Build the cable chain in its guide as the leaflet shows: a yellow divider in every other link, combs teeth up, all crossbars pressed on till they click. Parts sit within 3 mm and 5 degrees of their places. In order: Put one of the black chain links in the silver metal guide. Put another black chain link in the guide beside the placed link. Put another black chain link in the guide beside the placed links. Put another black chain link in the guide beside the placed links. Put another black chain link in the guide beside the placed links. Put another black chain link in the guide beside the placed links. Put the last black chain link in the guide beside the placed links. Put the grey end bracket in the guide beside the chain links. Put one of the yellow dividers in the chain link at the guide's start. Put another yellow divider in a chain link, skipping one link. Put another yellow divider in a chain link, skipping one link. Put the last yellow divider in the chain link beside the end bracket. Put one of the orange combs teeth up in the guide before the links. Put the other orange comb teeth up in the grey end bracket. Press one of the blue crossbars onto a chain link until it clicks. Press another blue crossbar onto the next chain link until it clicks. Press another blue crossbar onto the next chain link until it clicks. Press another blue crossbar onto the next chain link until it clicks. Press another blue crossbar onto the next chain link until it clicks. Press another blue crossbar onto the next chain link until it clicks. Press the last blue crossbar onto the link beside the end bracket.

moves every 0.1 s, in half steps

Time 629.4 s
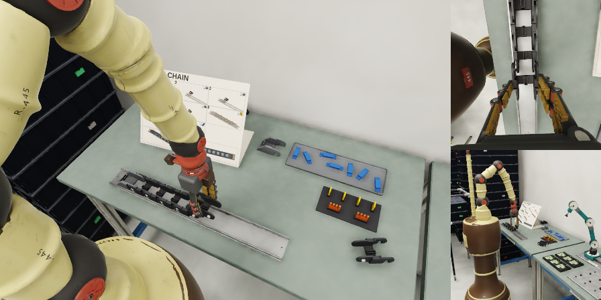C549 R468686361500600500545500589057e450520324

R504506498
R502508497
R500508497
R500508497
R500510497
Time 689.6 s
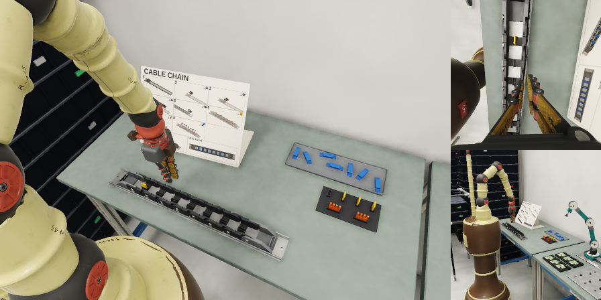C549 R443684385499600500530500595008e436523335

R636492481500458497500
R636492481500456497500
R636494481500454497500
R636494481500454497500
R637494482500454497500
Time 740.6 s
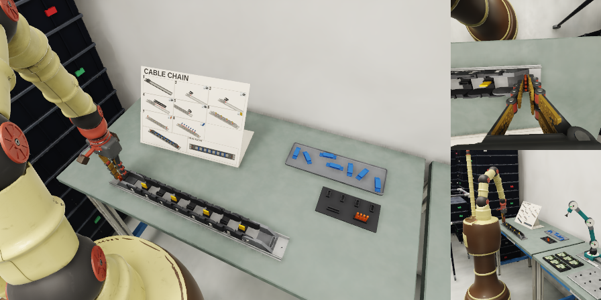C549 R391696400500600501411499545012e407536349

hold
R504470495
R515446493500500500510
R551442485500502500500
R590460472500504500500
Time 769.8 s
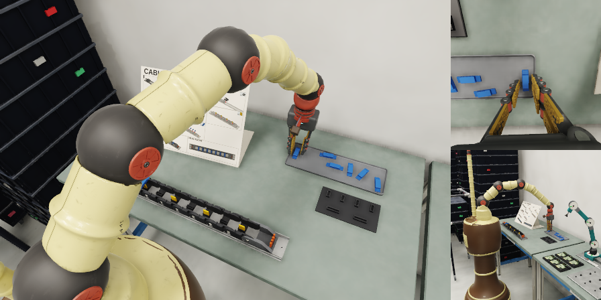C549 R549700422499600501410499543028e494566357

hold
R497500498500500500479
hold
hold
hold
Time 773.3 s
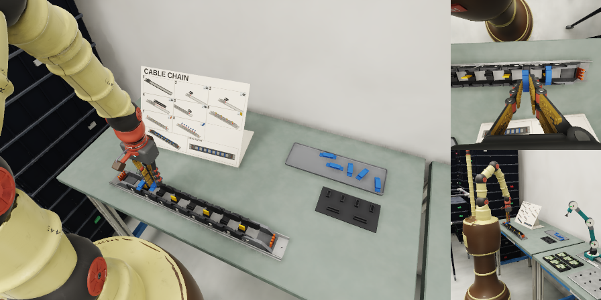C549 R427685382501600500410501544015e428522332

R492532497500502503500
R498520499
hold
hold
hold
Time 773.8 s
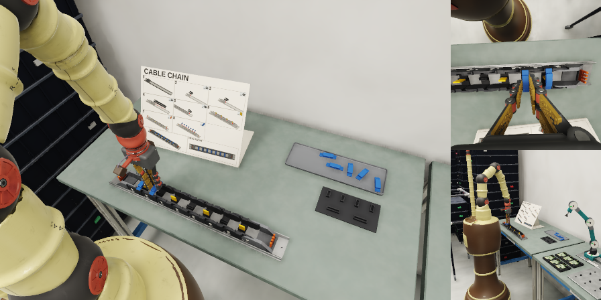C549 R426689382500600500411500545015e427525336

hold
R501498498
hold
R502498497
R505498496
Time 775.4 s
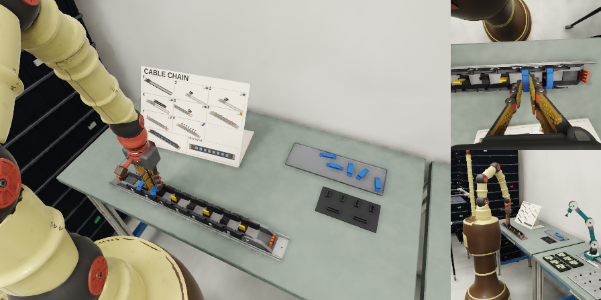C549 R427689382500600501411500545015e428525336

R501504498
R501506496
R501508496
R500508497
R501508498
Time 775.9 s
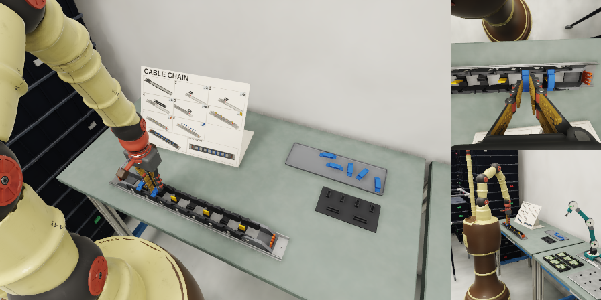C549 R427692382499600501410499544015e428527338

R501510498
R501514498
R501498498
hold
hold
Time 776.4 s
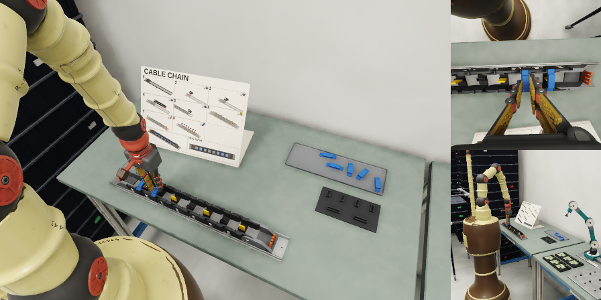C549 R427692382499600501410499544015e428527338

hold
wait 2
R500496497500500500510
R500496497500500500509
hold
hold
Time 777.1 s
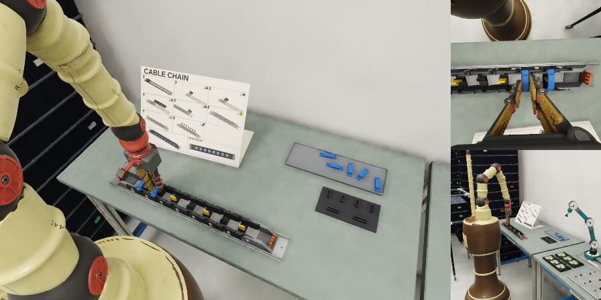C549 R427692382499600501410499544021e428527338

R502496497
hold
hold
hold
R504472498
R514448498500500500504
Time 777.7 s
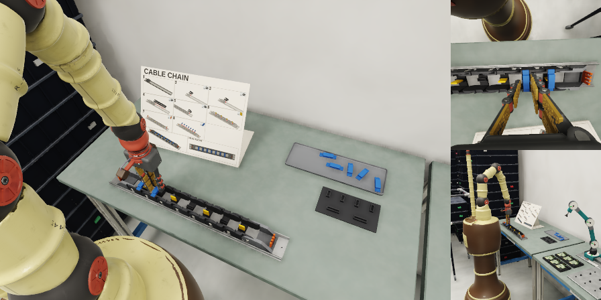C549 R427690382499600501410499544024e428526337

R550446502
R589464504
R619480511
R632490510498498499500
R636496511
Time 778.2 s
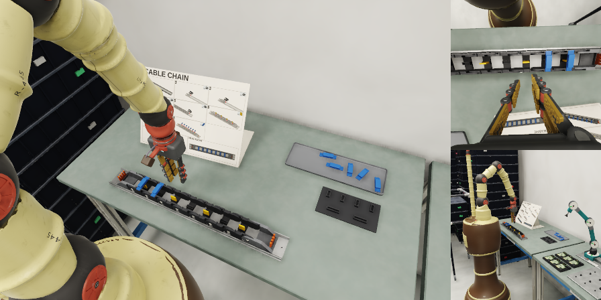C549 R450682384498600501410498544028e440522332

R636496511500498497500
R636498508500496497500
R634500507500496497500
R636500508500496497500
R637500509
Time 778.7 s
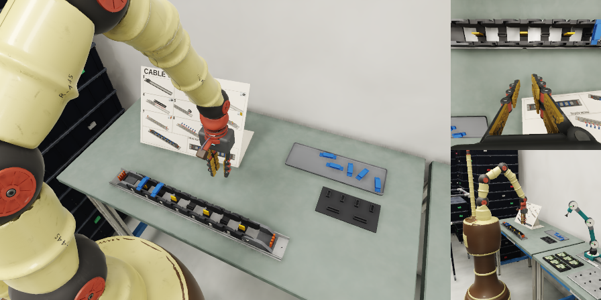C549 R484682388498600501409498541028e457526335

R637500509500496497500
R636500511
R636500511501496496500
R634500510
R634500510501496498500
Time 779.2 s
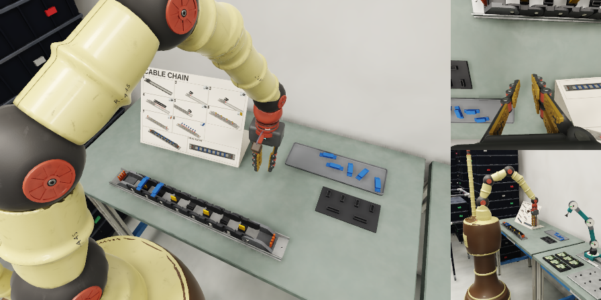C549 R520683392498600501407498538028e475535338

R634500510
R634502510500496497500
R634500510
R634500510500498497500
R633502511502496497500
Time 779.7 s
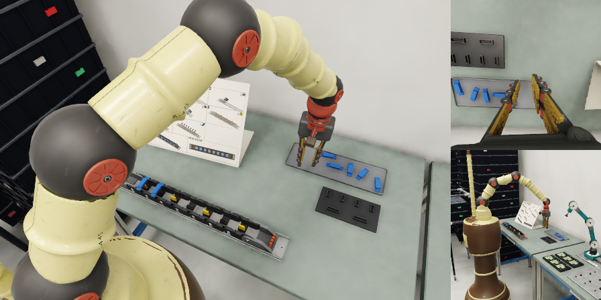C549 R555684396498600500406498535028e494548340

R632506510
R629510511
R616516511500498497500
R597522510
R565530506
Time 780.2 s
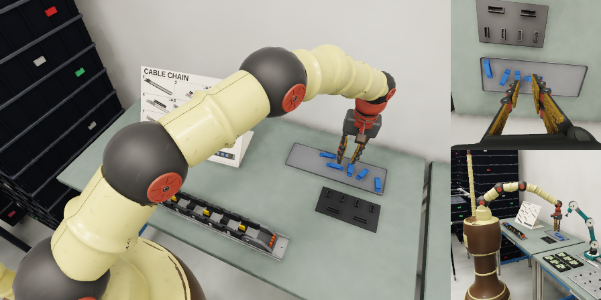C549 R587688399498600500406498533028e511571343

R536534502
R513528500
R503516500
hold
R496500499
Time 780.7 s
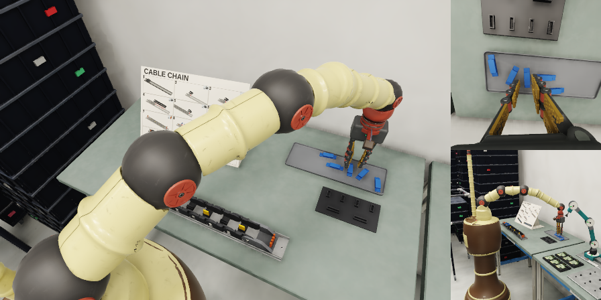C549 R592694400499600501406499533028e515579343

hold
hold
hold
hold
R494494498
R493494500
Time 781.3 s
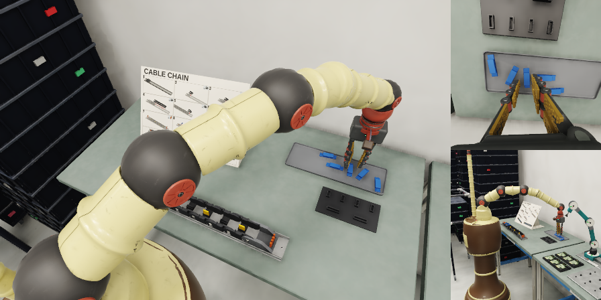C549 R592694400499600501406499533028e515579343

R493494500
hold
hold
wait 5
R497498498
R497510498
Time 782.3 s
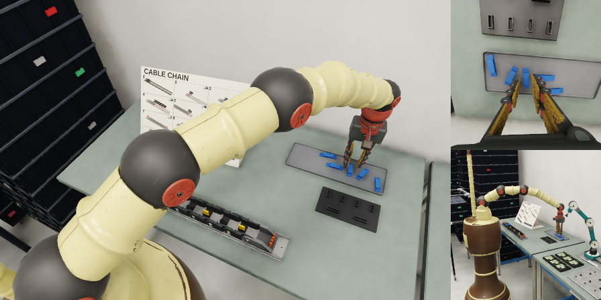C549 R592694400499600501406499533028e514578343

R495524496
R494526498
R496516499
R498504499
hold
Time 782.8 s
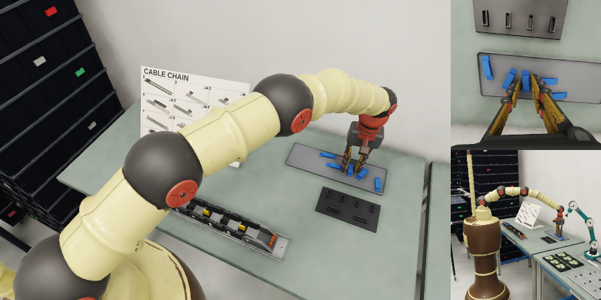C549 R591700400499600501406499533028e515582344

hold
hold
R496496499500500500479
hold
hold
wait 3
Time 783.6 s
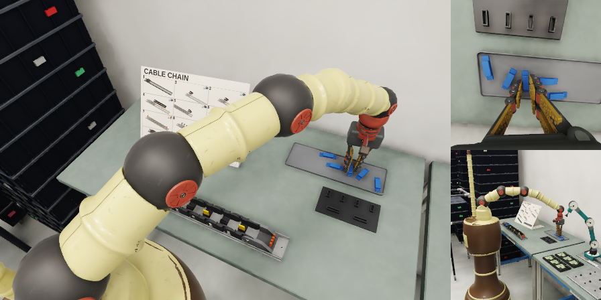C549 R591700400499600501406499533016e515582344

hold
hold
hold
hold
R496468499
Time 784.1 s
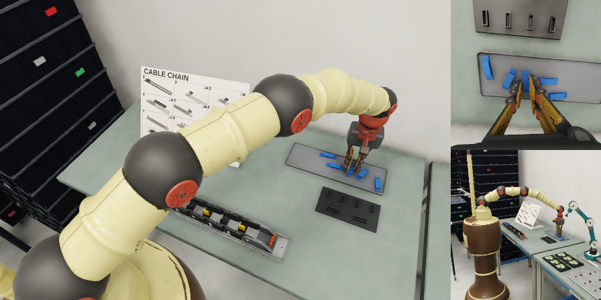C549 R591700400499600501406499533015e515582344

R490440497
R459424492
R419434485
R386450483500502500500
R370464481
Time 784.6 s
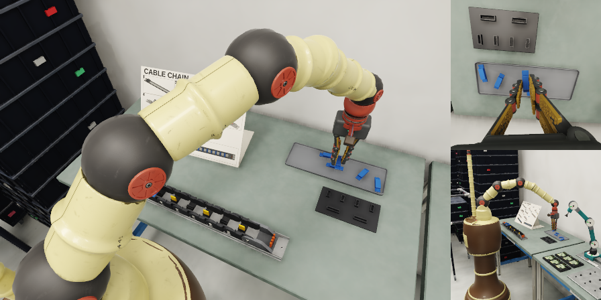C549 R574685397500600502406500534015e505560341

R361480479499502502500
R363486481498504503500
R362490478498504503500
R361490479500504503500
R359492478500504503500
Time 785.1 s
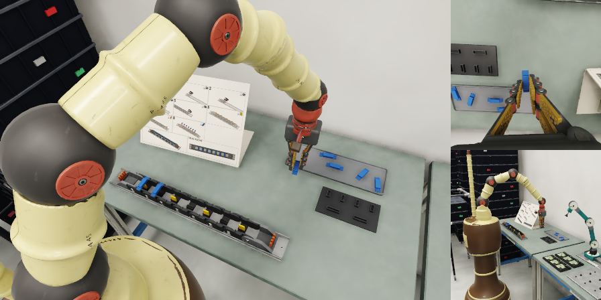C549 R539682391500600502407500537015e486540337

R361492479499504502500
R361492479499504502500
R361492479499504502500
R361492479499504504500
R362492478499504504500
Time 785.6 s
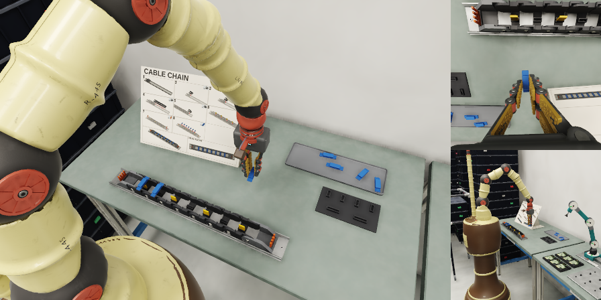C549 R503681385500600501408500540015e467528333

R364492479500504503500
R364492479500504503500
R362492478500504503500
R361494479500504503500
R364498479500504503500
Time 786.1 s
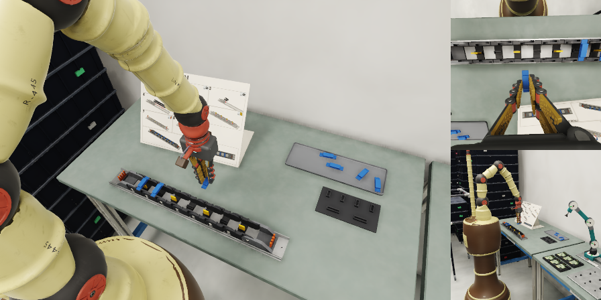C549 R467679379501600501410500543015e448521328

R367504479499504504500
R380510481
R397518484499502504500
R430528490
R460534493
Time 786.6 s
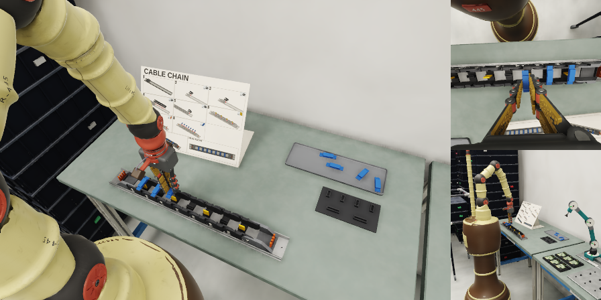C549 R441684375500600500411500545015e435520328

R484530498
R495520496
hold
R500498497
hold
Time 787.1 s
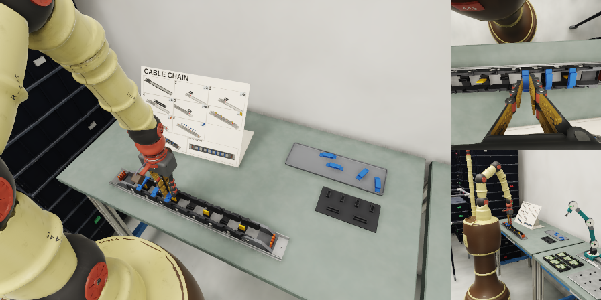C549 R440688374499600501411499545015e435523332

hold
hold
hold
R504498498
R507498498
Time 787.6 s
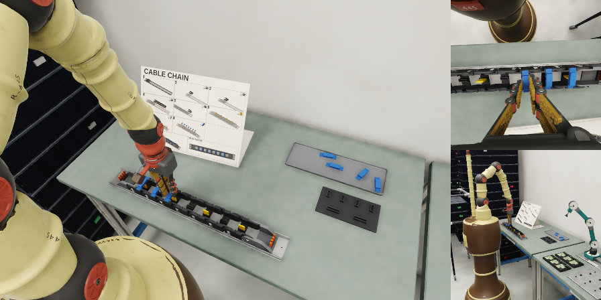C549 R440689375499600501411499545015e435523332

hold
hold
R500498497
hold
hold
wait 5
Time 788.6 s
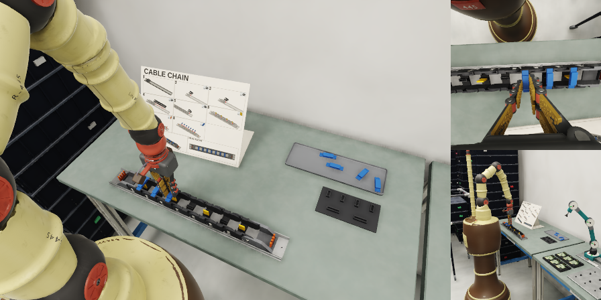C549 R440689375499600501411499545015e435523332

R501500498501500498500
R501502498
R501506498
R501508498
R502510497
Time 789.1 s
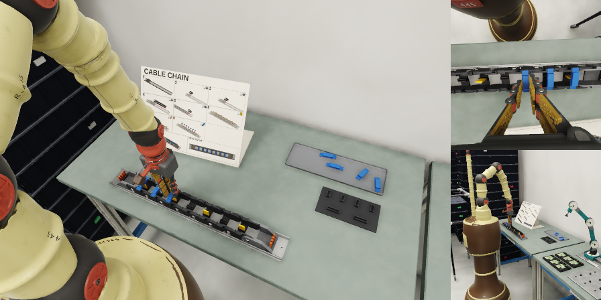C549 R441690375500600501411500545015e435525333

R502508497
R500508497
R500508497
R500514497
R501498498
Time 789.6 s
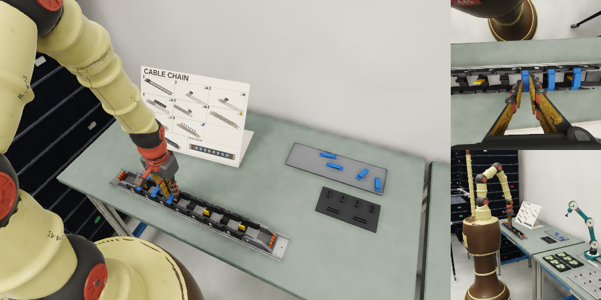C549 R441692375500600501411500545015e436526335

R501496498
hold
hold
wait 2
R500496497500500500510
R500496497500500500509
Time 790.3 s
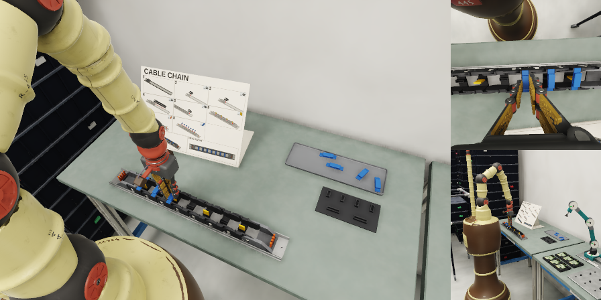C549 R441692375500600501411500545015e436526335

hold
hold
hold
hold
hold
hold
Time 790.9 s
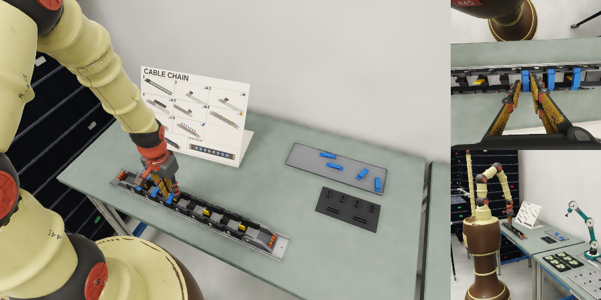C549 R441692375500600501411500545024e435525334

R505472496
R514450498500500500504
R548446503
R585464506
R614480510500504500500
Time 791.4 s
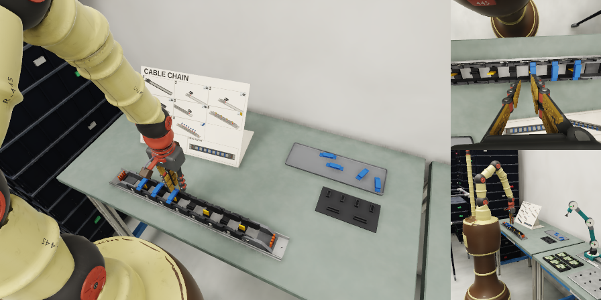C549 R450683376500600501411499545024e439520328

R628490512500506500500
R632494513498508499500
R632496510500510497500
R632498510500510497500
R632498510500510497500
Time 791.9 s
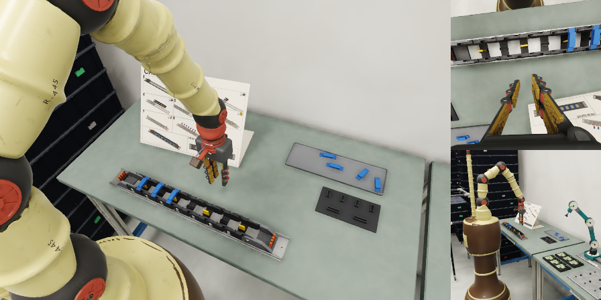C549 R483682380498600501414498551028e456524330

R632500510500512497500
R632500513500512497500
R630500512500512497500
R630500512501512496500
R632500510501512496500
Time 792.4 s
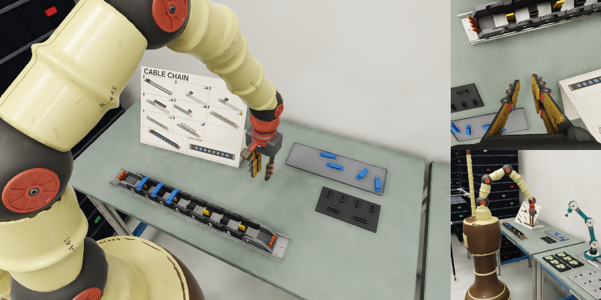C549 R517682384499600501420498560028e474531333

R630498512500512497500
R630498512500510497500
R631500515500510497500
R629500513501512498500
R628500512501512498500
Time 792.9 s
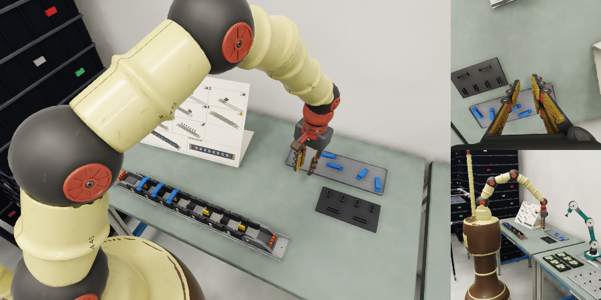C549 R551683388498600501427498568028e492544336

R629500511500512497500
R628502512500512497500
R627506514501510496500
R625510513501508496500
R612516510501506498500
